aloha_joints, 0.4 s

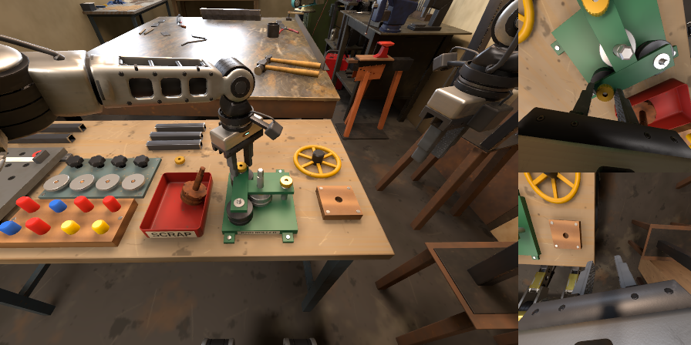R joints 127 63 -121 104 -74 88 -160, 419 -324 982, 0 0 -100, 29 -96 0, 36. L joints 95 17 -102 81 97 -80 -69, 486 44 882, 0 0 -100, -74 68 -1, 38. Torso joints 359. Base. Head 0 46. Camera 121 0 1233, 70 0 -72, 0 -100 0
[1.664, 0.295, -1.779, 1.418, 1.685, -1.401, -1.209, 0.34, 2.210, 1.103, -2.116, 1.823, -1.297, 1.541, -2.799, 0.33, 0.359, 0.000, 0.000, 0.000, 0.000, 0.798]

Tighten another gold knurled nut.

[1.653, 0.291, -1.765, 1.406, 1.681, -1.416, -1.669, 0.10, 2.209, 1.103, -2.116, 1.823, -1.297, 1.541, -2.800, 0.33, 0.359, 0.000, 0.000, 0.000, 0.001, 0.795]
